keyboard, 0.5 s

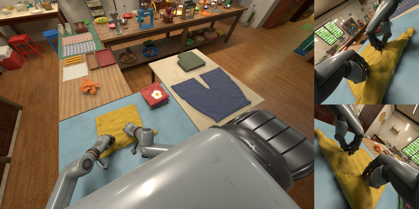R -178 681 223, -17 98 13, -80 -21 57, 0, tips 16 49 119, 25 60 125, 6 52 122, -13 52 121. L -285 680 163, 3 98 20, -11 20 -97, 0, tips 17 -48 120, 25 -61 126, 6 -50 122, -13 -50 121. Base. Camera 748, 0 83 55, 100 0 0

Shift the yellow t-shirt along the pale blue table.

R> d6 r11 s13 q2 j1 L> d5 r10 s13 i1 e1
